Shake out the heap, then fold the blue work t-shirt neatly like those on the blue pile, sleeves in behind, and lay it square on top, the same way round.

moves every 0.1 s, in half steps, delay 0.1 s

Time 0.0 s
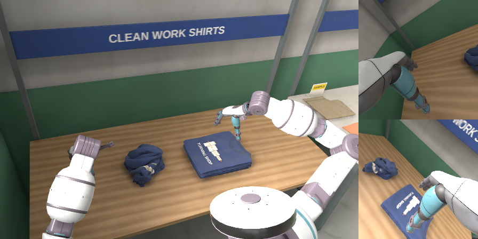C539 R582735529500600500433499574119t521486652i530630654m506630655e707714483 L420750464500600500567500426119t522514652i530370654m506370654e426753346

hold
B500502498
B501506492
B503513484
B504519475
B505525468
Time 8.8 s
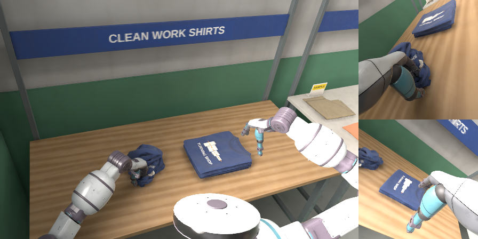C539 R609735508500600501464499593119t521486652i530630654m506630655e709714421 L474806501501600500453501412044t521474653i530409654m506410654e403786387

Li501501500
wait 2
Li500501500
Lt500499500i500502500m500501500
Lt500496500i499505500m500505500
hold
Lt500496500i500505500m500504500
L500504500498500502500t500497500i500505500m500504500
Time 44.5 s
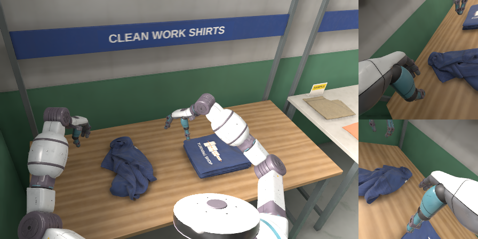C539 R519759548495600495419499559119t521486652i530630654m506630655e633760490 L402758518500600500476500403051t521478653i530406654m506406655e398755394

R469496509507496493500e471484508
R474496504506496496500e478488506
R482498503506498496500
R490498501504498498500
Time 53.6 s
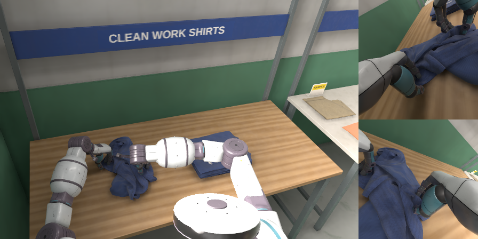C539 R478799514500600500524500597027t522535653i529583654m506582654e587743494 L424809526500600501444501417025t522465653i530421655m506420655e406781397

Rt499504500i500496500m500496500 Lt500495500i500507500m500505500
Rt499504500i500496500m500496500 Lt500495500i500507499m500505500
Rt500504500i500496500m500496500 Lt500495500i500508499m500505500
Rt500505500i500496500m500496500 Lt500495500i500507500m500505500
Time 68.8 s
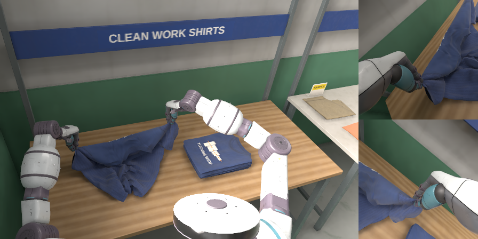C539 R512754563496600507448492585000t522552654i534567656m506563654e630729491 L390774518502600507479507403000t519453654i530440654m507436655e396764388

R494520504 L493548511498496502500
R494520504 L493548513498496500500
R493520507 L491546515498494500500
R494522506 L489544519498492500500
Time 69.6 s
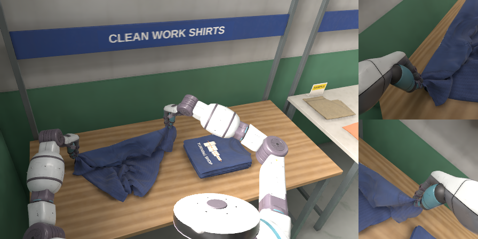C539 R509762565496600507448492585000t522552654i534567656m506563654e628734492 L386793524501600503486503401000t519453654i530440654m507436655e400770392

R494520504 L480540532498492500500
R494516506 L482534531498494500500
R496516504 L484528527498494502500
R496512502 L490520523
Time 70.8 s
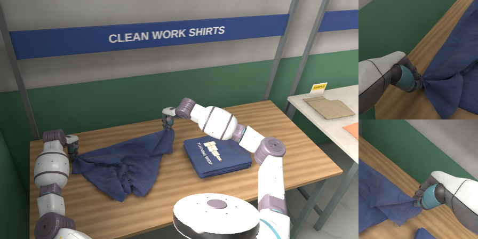C539 R507768567496600507448492585000t522552654i534567656m506563654e627736493 L381804535499600500493500400000t519453654i530440654m507436655e406770403

hold
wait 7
Lt505470488i499516493m499507496
Lt503491495i500498499m499493499
Lt503515500i501477501m499479501
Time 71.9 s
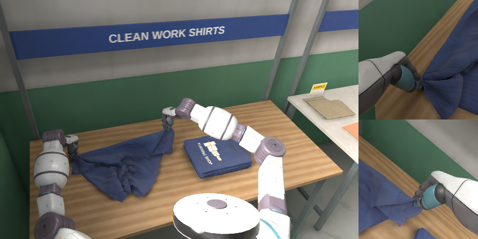C539 R507768567496600507448492585000t522552654i534567656m506563654e627736492 L381804534500600500493500400000t517453654i527439654m506435655e406770402

Lt505524501i502471501m500474501
Lt504527501i502472500m500480500
Lt501514499i501486499
Lt500503499i501496499
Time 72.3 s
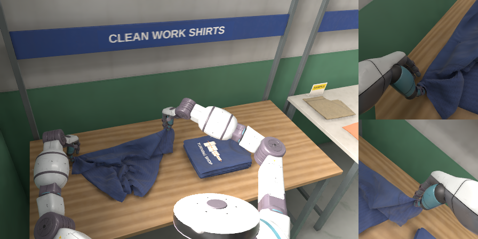C539 R507768567496600507448492585000t522552654i534567656m506563654e627736493 L380804534500600500493500400045t522475654i530410655m505410655e406770402

hold
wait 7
L496488498
L494472496500498498500
L491456493500496498500
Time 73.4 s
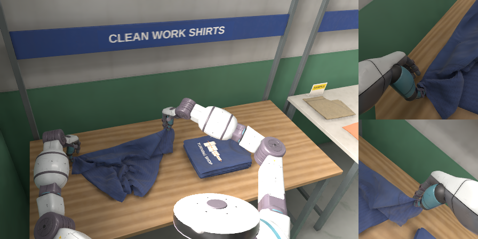C539 R507768567496600507448492585000t522552654i534567656m506563654e627736492 L380804534500600500493500400047t522475653i530408654m506408654e406769402

L493448489500494500500
L495452484500494500500
L499464484500494500500
L504480480500490500500
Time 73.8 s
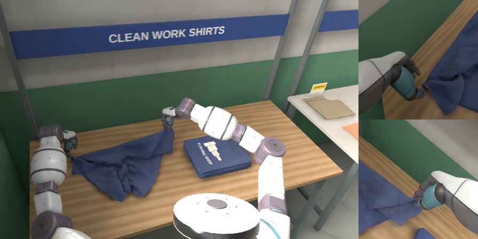C539 R507768567496600507448492585000t522552654i534567656m506563654e627736492 L379794532500600500496500400047t522475653i530408654m506408654e404766401

L510490475500488500500
L517496465500486500500
L523496456500484498500
L528496452500484498500
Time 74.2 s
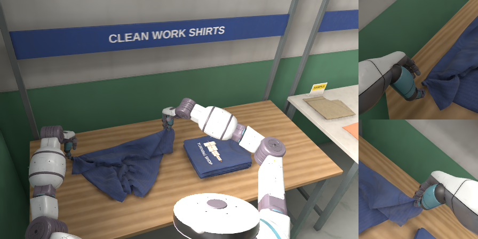C539 R507768567496600507448492585000t522552654i534567656m506563654e627736493 L381791527500600500505500400047t522475653i530408654m506408654e400767394

L528498452500484498500
L527498456498484500500e480502451
L523504462498486500500e483500459
L520512472500490498500
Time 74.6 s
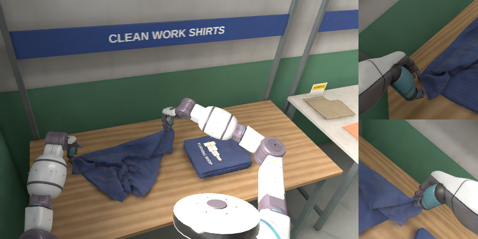C539 R507768567496600507448492585000t522552654i534567656m506563654e627736492 L386791517500600501516501401047t522475653i530408654m506408654e396770383

L517524481500494498500
L511524489
L507520493498498500500
L506510496
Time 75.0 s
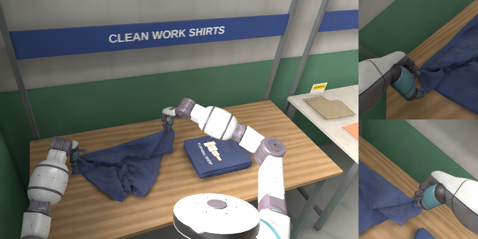C539 R507768567496600507448492585000t522552654i534567656m506563654e627736493 L390794513500600501522501402047t522475653i530408654m506408654e394772378

hold
L500500500
hold
hold
hold
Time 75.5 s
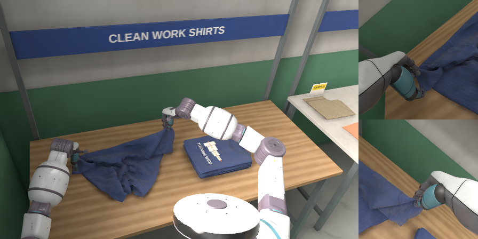C539 R507768567496600507448492585000t522552654i534567656m506563654e627736493 L390796512500600500522500403047t522475653i530408654m506408654e394772377

hold
L502514500
L502528500
L500536500
L500534502
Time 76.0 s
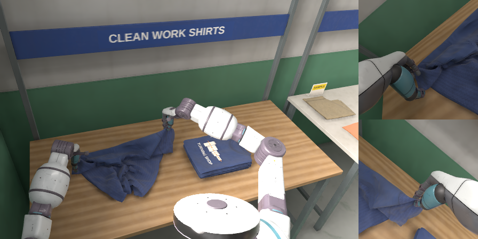C539 R507768567496600507448492585000t522552654i534567656m506563654e627736493 L391799512500600500522500403047t522475653i530408654m506408654e394773377

L502534500
L502534500
L500528500
L500524500
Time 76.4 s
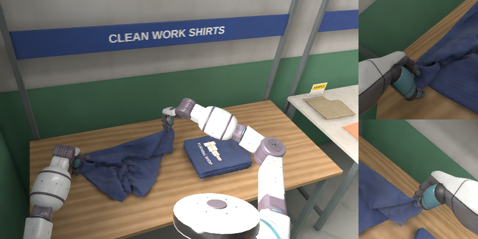C539 R507768567496600507448492585000t522552654i534567656m506563654e627736493 L391806512500600500522500403047t522475653i530408654m506408654e394776376

hold
L502504500
hold
hold
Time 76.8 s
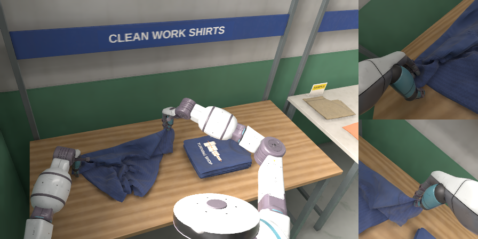C539 R507768567496600507448492585000t522552654i534567656m506563654e627736493 L391808512500600500522500403047t522475653i530408654m506408654e395777375

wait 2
L500502500
L500506500
L500508500
L500508500
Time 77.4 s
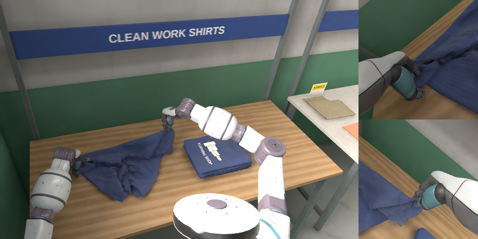C539 R507768567496600507448492585000t522552654i534567656m506563654e627736493 L391809512500600500522500403047t522475653i530408654m506408654e395778375

L500506500
L500508500i499501501
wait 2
Lt500496500i500502500m500503500
Lt500495500i500506500m500505500
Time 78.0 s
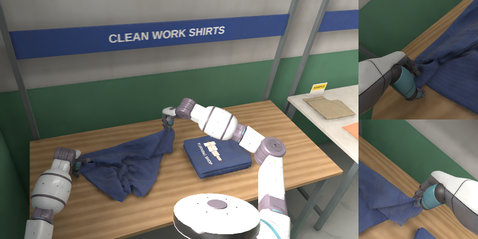C539 R507768567496600507448492585000t522552654i534567656m506563654e627736492 L391809512500600501522501402046t522475653i529409655m506409654e395778375

L498508498t500495500
Lt500496500i500506500m500505500
Lt499496500i500507500m500505500
Lt499496500i500507499m500505500
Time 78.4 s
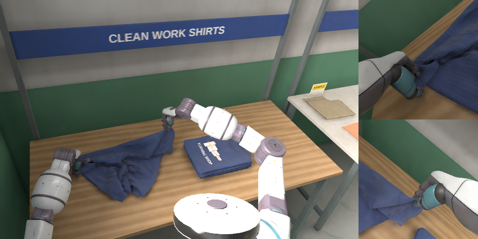C539 R507768567496600507448492585000t522552654i534567656m506563654e627736493 L391809512500600501522501402036t522470653i529413655m506414654e395778375

Lt500496500i500507499m500505500
Lt500496500i500507500m500505500
Lt500496500m500505500
Lt500496500i500505500m500505500
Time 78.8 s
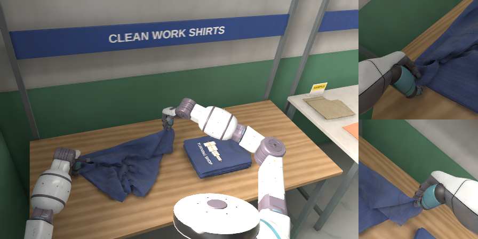C539 R507768567496600507448492585000t522552654i534567656m506563654e627736493 L391809512500600501522501403025t521466653i529420655m506420654e395778375

Lt500496500i500507499m500505500
L500510500t500495500i501507499m500505500
Lt500495500m500505500
Lt500495500i500505500m500505500
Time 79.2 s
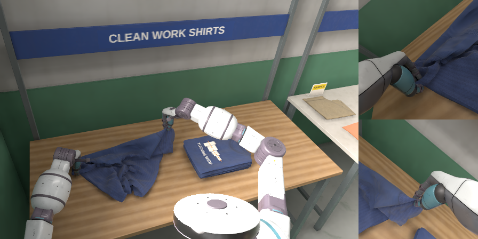C539 R507768567496600507448492585000t522552654i534567656m506563654e627736493 L391809512500600501522501403014t522461653i530426655m506426654e395778375

Lt500495500i500504500m500505500
Lt500495500i500505500m500505500
Lt500495500i500506500m500505500
Lt500495500i500506500m500505500
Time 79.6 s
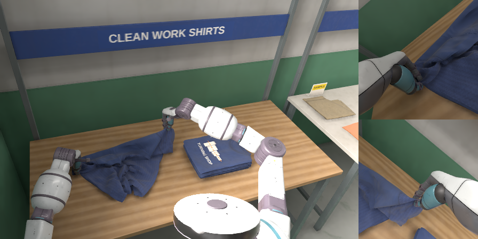C539 R507768567496600507448492585000t522552654i534567656m506563654e627736493 L391809512500600501522501403003t522455654i530431655m506432655e395778375

Lt500494500i500501500m500506500
Lt500493499i500500499
Lt500491497i500508497m500503498
Lt501480493i499517495m501507496
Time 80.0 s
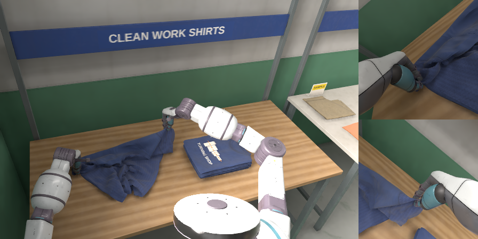C539 R507768567496600507448492585000t522552654i534567656m506563654e627736493 L391809512500600501522501403000t522453655i530432656m505437656e395778375

Lt503470487i498524491m501510494
L500508498t503466485i498525489m501512494
hold
Lt503467486i493519491m502509495
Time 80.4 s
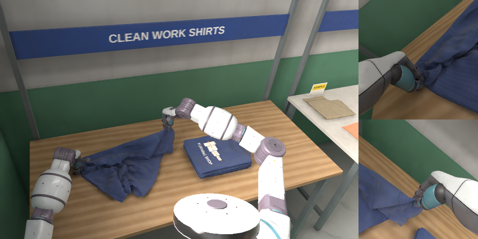C539 R507768567496600507448492585000t522552654i534567656m506563654e627736493 L391810512500600500522500403000t522452654i536438655m505439654e395778375

L498508500i496521490
Li498522490
hold
Li499523490
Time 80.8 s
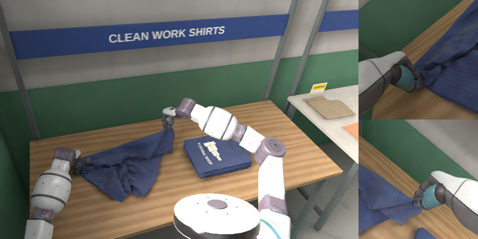C539 R508768567496600507448492585000t522552654i534567656m506563654e627736493 L391809512500600500522500403000t521452654i529435655m506438655e395778375

hold
hold
hold
hold
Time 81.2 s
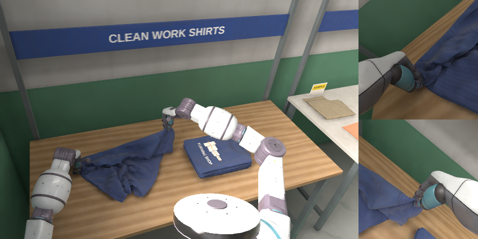C539 R507768566496600507448492585000t522552654i534567656m506563654e627736493 L391809512500600500522500403000t521451654i530436655m506437655e395778375

hold
L500510500
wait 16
R500492500502500502500 L498494498500498500500
R502480500 L498474498
R504466498502500502500 L498448496502500502500
R506456494502500502500 L498428496504500502500
R507452493504500504500e514480495 L498418494504500502500
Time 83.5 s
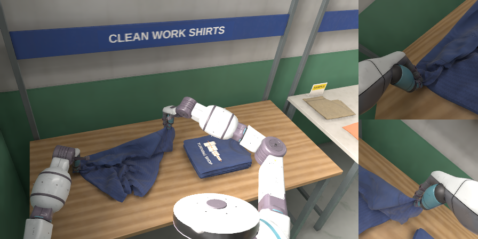C539 R508765567495599508449490585000t522552654i534567656m506563654e628735492 L391805512500600501523501403000t521451654i530436655m506437655e394777375

R507452493504500504500e514478495 L498418494504500502500
R507452493504500504500e512476495 L496420494
R507454491504500502500e512484495 L494424494502500500500
R507452491506500504500e514484495 L493420493506500502500
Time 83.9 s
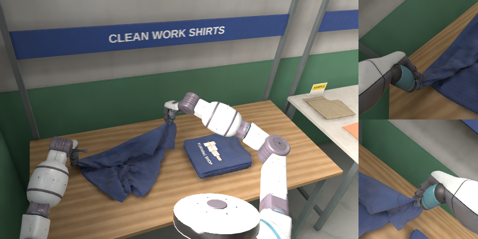C539 R509755565492599511449486585000t522552654i534567656m506563654e630731491 L390788511499600504523504403000t521451654i530436655m506437655e393771376

R507456489508500503500 L495422490510502501500
R507452489508500505500 L495420490512502503500
R509452489506500506500 L495422490512502503500
R509454489506500506500 L493422489512502503500e491474489
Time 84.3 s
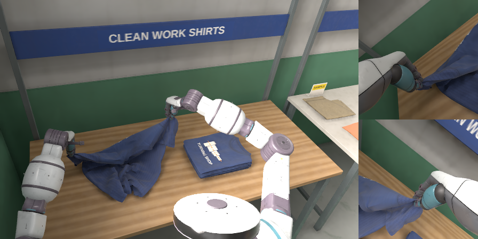C539 R510745563490598517449480584000t522552654i534566656m506563654e633728490 L389772510498599510522510403000t521451654i530436655m506437655e392766375

R509454489506500504500 L493424489510502501500e491472489
R509454487508500503500 L493424487510502501500
R507454485508500503500e517482493 L493422487512502501500
R509454487506500506500 L493422487512502503500
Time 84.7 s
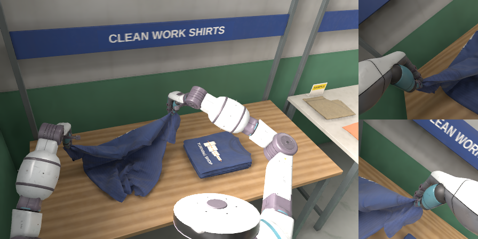C539 R512735561487597522450475583000t522552654i534566656m506563654e636725489 L387756508496598518520518404000t521451654i530436655m506437655e390761373

R509452485506500506500 L493422487512502503500
R509454485506500506500 L493424487512502503500
R509456485506500504500 L491422485512502501500
R509456485506500504500 L491422483512502501500e495476492
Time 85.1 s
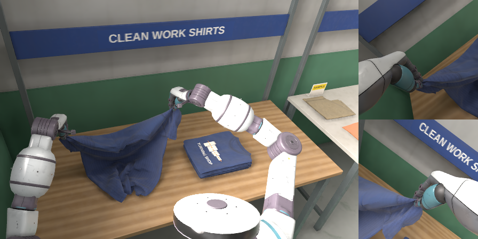C539 R514726558483595527451468581000t522552654i534566656m506563654e639722488 L386740506495596527519527406000t521451654i530436655m506437655e389757372

R509454483508500503500 L491424483510502503500e495474492
R511454481508500505500 L491424483512502503500e496474494
R511456481508500505500 L491424483512502503500
R509462483506500504500e515482491 L491432485510502501500
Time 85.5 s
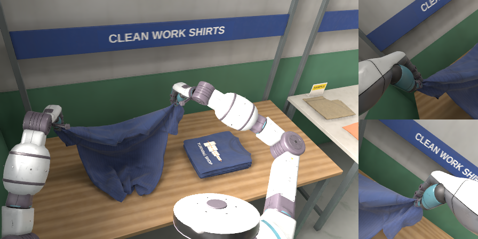C539 R515717555481593532452463579000t522552654i534566656m506562654e642720486 L384724503494594534517535408000t521451654i530436655m506437655e388752370

R507468487504500504500 L493444487508502501500
R505474490 L493458491506502502500
R503484492502500502500 L495470492506500502500
R502490496 L498484496
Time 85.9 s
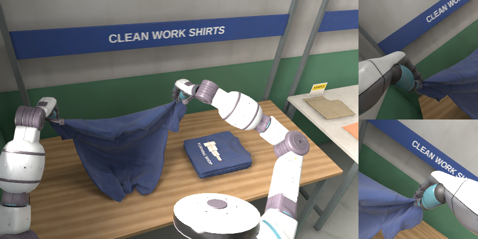C539 R517710552478591535453459578000t522552654i534566656m506562654e644717485 L382711500493591540515541410000t521451654i530436655m506437655e388748370

hold
hold
hold
hold
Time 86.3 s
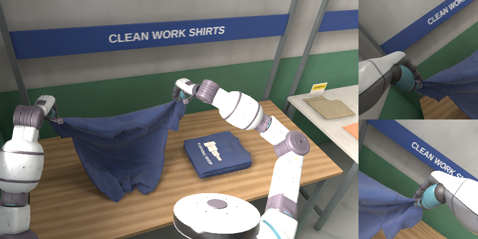C539 R517709552478591536453458578000t522552654i534566656m506562654e644717485 L382709499493591542515542411000t521451654i530436655m506437655e388748370

hold
hold
hold
hold
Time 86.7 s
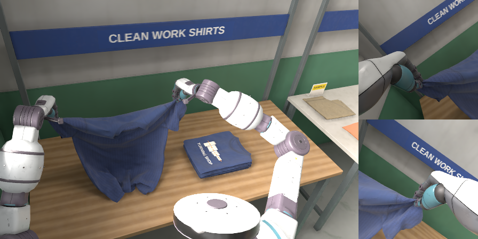C539 R517709552478591536453458578000t522552654i534566656m506562654e644717485 L382709499493591542515542411000t521451654i530436655m506437655e388748370

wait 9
R504480494504500502500 L502480494504502502500
R505458488506500504500 L503458488506502502500
R509430481511500507500 L504428478512500501500
R512412475515500509500e509472489 L506412473516500503500
R514404473517500509500e511468487 L506404469518500503500
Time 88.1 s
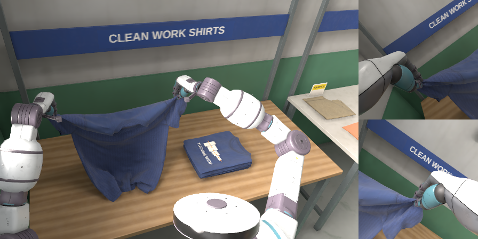C539 R518701550476589540455454576000t522552654i534566656m506562654e645715484 L382702498493589546514546412000t521451654i530436655m506437655e388746370

R514404473515500509500e509468487 L506404469516500503500
R512406475515500509500e505474490 L506402471516500503500
R512406475515500509500e507470487 L506404473518500503500
R512406475515500509500 L506404473518500505500
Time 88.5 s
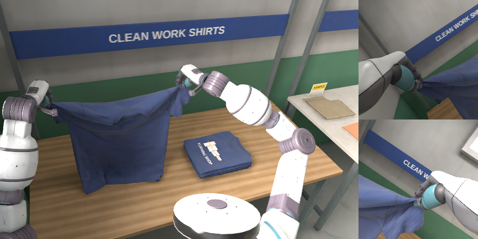C539 R520681545470582549458443570000t522552654i534566656m506562654e647709481 L383682492491582556513557419000t521451654i530436655m506437655e388741370

R514402475515500509500 L506404469518500505500
R512404473515500509500 L506406469518500503500e502468502
R512406475517500509500 L504406472518500503500
R510406475517500509500e501470488 L504404472518500503500
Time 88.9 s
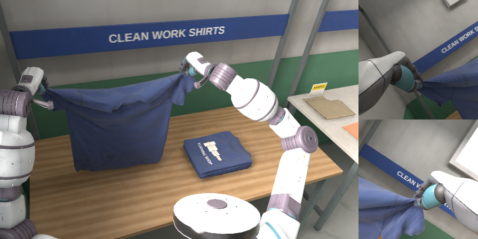C539 R523661540466575557462433564000t522552654i534566656m506562654e647703479 L384662487489574566512567426000t521451654i530437655m506437655e388735371

R512408475515500509500e499466486 L506406473516502503500
R510416477513500509500e490478495 L506416475516500503500
R509430481513500507500e481500508 L504428480514500503500
R505448488510500505500e483504509 L503446486510500503500
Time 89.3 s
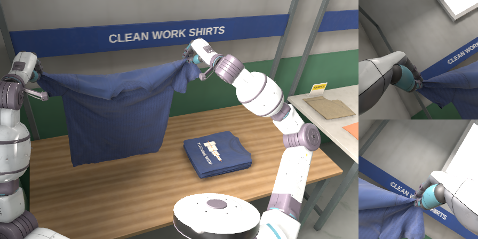C539 R525642535461566564466425556000t522552654i534566656m506562654e646697477 L385642482489566574510575435000t521451654i530437655m506437655e390727374

R504464494506500506500 L499464492508500501500
R504480496 L502480496
R502492498i495477490
hold
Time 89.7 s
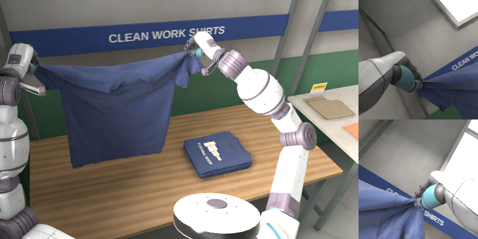C539 R526634533459562567468421553000t522552654i534566656m506562654e644697478 L385634480488562578509579439000t521451654i530437655m506437655e391724375

hold
hold
Ri498476489
L500500498
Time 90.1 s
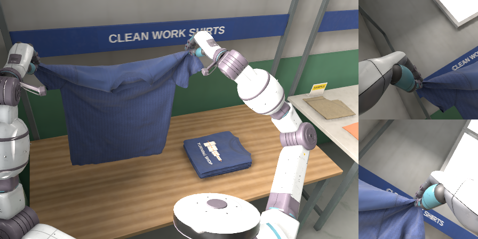C539 R526634533459561568468421553000t521552654i531567656m506562653e644697478 L386634480488561578509579439000t521451654i530437655m506437655e391724375

R502488500 L500490498
R500434500e462472501 L500436500
R500376498e428446500 L500374500
R500382496 L504378496
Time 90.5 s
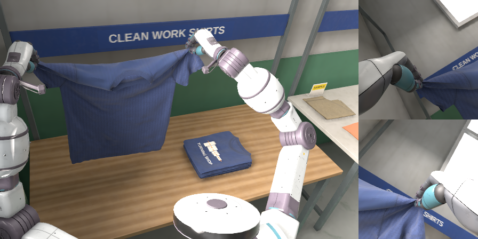C539 R526629533459561568468421553000t520552654i529567656m506562653e641696479 L385630480488561578509579439000t521451654i530437655m506437655e392721377

R502440496 L506436494
R502528500 L500526498
R498604504e545564516 L494604504
R497656510e566592519 L491656509e447628438
